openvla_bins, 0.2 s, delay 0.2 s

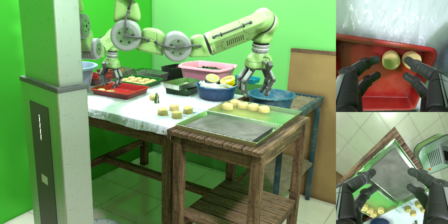R 314 -74 1441, -4 91 41, -96 7 -26, 62, tips 18 -39 147, 18 39 146, -18 39 146, -18 -39 146. L -312 -150 2146, -10 94 32, -92 -21 34, 46, tips 18 31 146, 18 -31 147, -18 -31 146, -18 31 146. Base. Camera 530, 1 -96 -28

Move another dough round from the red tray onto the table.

128 128 128 128 128 128 126 128 128 128 128 128 128 128 128 128 128 128 128 128 138 131 128 128 128 81 128 124 128 128 133 128 128 132 128 128 124 128 128 128 128
